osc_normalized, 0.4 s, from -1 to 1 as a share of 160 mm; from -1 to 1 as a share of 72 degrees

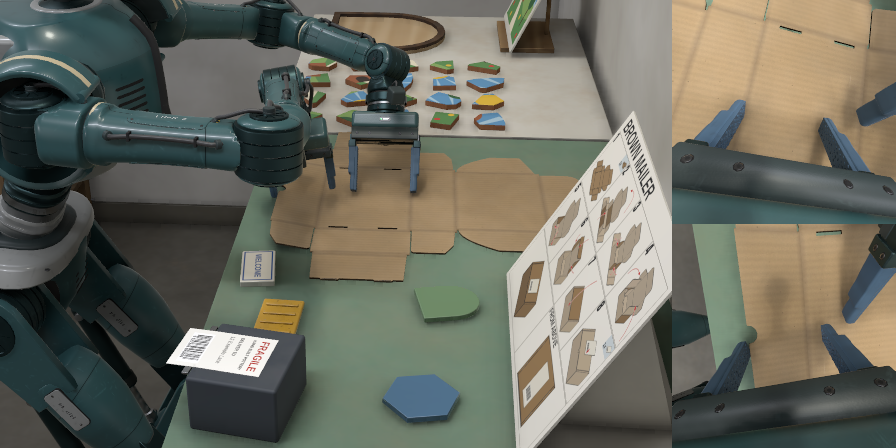R 349 107 29, 8 33 -94, 98 13 13, 85. L 481 139 18, 1 -59 -81, -100 -1 0, 88. Base. Camera 564 -1488 814, -9 88 -47, 100 9 -1

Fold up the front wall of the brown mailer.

[0.061, -0.009, 0.140, -0.001, 0.012, -0.030, -0.49, 0.000, 0.000, 0.000, 0.000, 0.000, 0.000, -0.64, 0.000, 0.000, 0.000]
